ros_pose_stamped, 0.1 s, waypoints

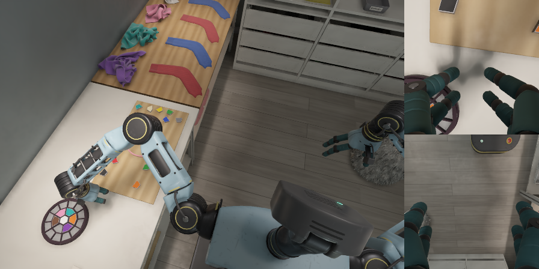R 412 -212 1091, 0 0 -100, 0 100 0, 112, tips 19 -66 131, 19 66 131, -19 66 131, -19 -66 131. L 76 637 857, 10 3 -99, 13 -99 -1, 31, tips 19 24 131, 19 -23 131, -19 -24 131, -19 24 131. Base. Camera -54 178 1791, 49 12 -86, 28 -96 2
right_pose: {position: {x: 0.4123, y: -0.2119, z: 1.0905}, orientation: {x: 0.000, y: -1.000, z: 0.001, w: 0.001}}
right_gripper: {position: 0.1117}
right_thumb: {thumb_x: 0.0186, thumb_y: -0.0658, thumb_z: 0.1312}
right_index: {index_x: 0.0186, index_y: 0.0657, index_z: 0.1312}
right_middle: {middle_x: -0.0186, middle_y: 0.0657, middle_z: 0.1312}
right_ring: {ring_x: -0.0186, ring_y: -0.0657, ring_z: 0.1312}
left_pose: {position: {x: 0.0755, y: 0.6371, z: 0.8572}, orientation: {x: -0.997, y: -0.064, z: -0.051, w: 0.011}}
left_gripper: {position: 0.0308}
left_thumb: {thumb_x: 0.0186, thumb_y: 0.0236, thumb_z: 0.1312}
left_index: {index_x: 0.0186, index_y: -0.0234, index_z: 0.1313}
left_middle: {middle_x: -0.0186, middle_y: -0.0237, middle_z: 0.1313}
left_ring: {ring_x: -0.0186, ring_y: 0.0240, ring_z: 0.1309}
base: {forward: 0.0000, left: 0.0000, turn_left: 0.000}

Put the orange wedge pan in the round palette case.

right_pose: {position: {x: 0.4118, y: -0.2120, z: 1.0907}, orientation: {x: 0.000, y: -1.000, z: 0.000, w: 0.001}}
left_pose: {position: {x: 0.1336, y: 0.5808, z: 0.8552}, orientation: {x: -0.998, y: 0.023, z: -0.051, w: -0.001}}
left_gripper: {position: 0.0305}
left_thumb: {thumb_x: 0.0186, thumb_y: 0.0238, thumb_z: 0.1312}
left_index: {index_x: 0.0186, index_y: -0.0231, index_z: 0.1318}
left_middle: {middle_x: -0.0186, middle_y: -0.0238, middle_z: 0.1311}
left_ring: {ring_x: -0.0186, ring_y: 0.0241, ring_z: 0.1309}
base: {forward: -0.0001, left: -0.0003, turn_left: 0.000}
